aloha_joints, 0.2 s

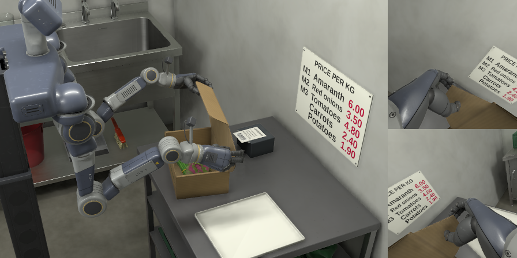R joints -5 7 14 109 -2 -45 73, 583 -243 239, 78 46 -42, 52 -86 2, 35, tips 15 22 124, 24 73 125, 6 72 125, -10 40 66, -22 39 60. L joints 0 25 10 87 28 -47 42, 665 174 239, 55 -72 -41, -80 -60 -2, 34, tips 15 -23 124, 24 -72 125, 6 -71 125, -10 -40 66, -21 -39 59. Torso joints 659. Base. Camera -73 -1483 1247, 32 77 -55, 92 -38 0
[-0.001, 0.436, 0.183, 1.526, 0.481, -0.817, 0.735, 0.35, 0.015, -0.023, 0.124, 0.024, -0.072, 0.125, 0.006, -0.071, 0.125, -0.010, -0.040, 0.066, -0.021, -0.039, 0.059, -0.094, 0.125, 0.239, 1.908, -0.029, -0.782, 1.283, 0.37, 0.015, 0.022, 0.124, 0.024, 0.073, 0.125, 0.006, 0.072, 0.125, -0.010, 0.040, 0.066, -0.022, 0.039, 0.060, 0.659, 0.000, 0.000, 0.000]

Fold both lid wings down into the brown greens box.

[-0.017, 0.431, 0.179, 1.534, 0.462, -0.810, 0.757, 0.28, 0.015, -0.025, 0.124, 0.024, -0.069, 0.125, 0.006, -0.066, 0.125, -0.010, -0.040, 0.067, -0.021, -0.039, 0.059, -0.109, 0.128, 0.231, 1.907, -0.058, -0.785, 1.311, 0.30, 0.015, 0.025, 0.125, 0.024, 0.069, 0.125, 0.006, 0.067, 0.125, -0.010, 0.040, 0.067, -0.021, 0.039, 0.060, 0.659, 0.000, 0.000, 0.000]
